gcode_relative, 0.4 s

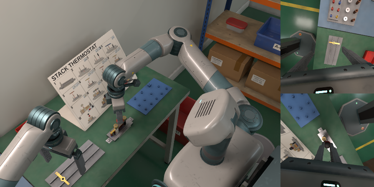R 495 -8 86, -1 0 -100, -84 55 0, 22. L 425 298 171, 0 0 -100, 90 43 0, 128. Base. Camera -79 407 1026, 49 -46 -74, -69 -72 -1

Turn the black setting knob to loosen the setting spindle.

T1 G91 G1 X0.6 Y0.3 Z0.0 A0.0 B-0.2 C-38.0 S32.3
